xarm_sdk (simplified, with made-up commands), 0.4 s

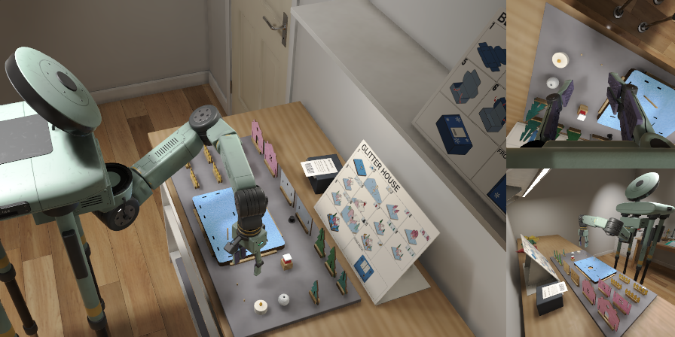R 541 -254 140, 0 1 -100, -42 91 1, 58. Base. Camera 173 -1180 1405, 28 69 -67, 93 -36 2
arm.set_servo_cartesian([540.9, -254.4, 139.9, 179.4, 0.0, -155.0])
arm.set_gripper_position(409)
base.move(0.0, 0.0, 0.0)

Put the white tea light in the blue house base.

arm.set_servo_cartesian([549.2, -329.0, 99.5, 180.0, 0.1, -150.9])
